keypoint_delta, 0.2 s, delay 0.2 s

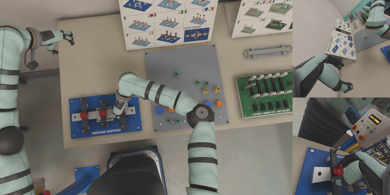R -114 980 109, 0 100 1, -57 0 -82, 32, tips 13 17 105, 20 61 105, 5 61 105. L -299 746 312, 0 100 0, -79 0 -62, 50, tips 13 -8 105, 20 -71 106, 5 -71 106. Base. Camera 1042, 0 99 17, 100 0 0

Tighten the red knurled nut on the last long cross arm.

R497500500482499502519499495t500500500i500500500m500500500 L498500500t500500500i500499500m500499500
